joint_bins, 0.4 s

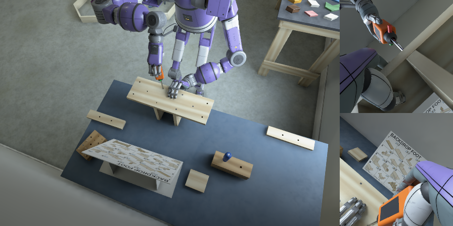R joints 127 24 -81 112 65 -89 77, 494 29 346, 4 3 -100, 98 19 5, 34, tips -1 17 122, 17 64 123, 5 69 124, -13 72 122. L joints 43 31 -60 93 -113 -66 118, 525 84 170, 100 -1 2, 2 21 -98, 12, tips 17 -35 124, 23 -64 125, 5 -61 126, -12 -57 121. Torso joints 426. Base. Camera 1015 355 1194, -36 -22 -91, -37 93 -8

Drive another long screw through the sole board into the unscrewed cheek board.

128 128 128 129 128 128 129 45 128 128 128 128 128 128 128 128 128 128 128 128 128 128 128 128 128 128 128 0 128 128 128 128 128 128 128 128 128 128 128 128 128 128 128 128
